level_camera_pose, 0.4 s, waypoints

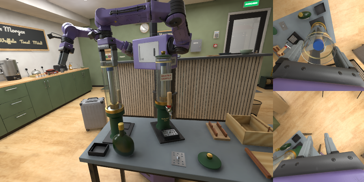R -462 27 775, -28 91 -32, -73 1 68, 36. L -148 41 668, 0 100 0, -74 0 67, 90. Base. Camera 498, -2 29 96, 100 7 0
R385507444472591468427501568036 L463510417500600500426500567090 B500500500

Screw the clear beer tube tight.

R384507444 L463510417500600500521500598087
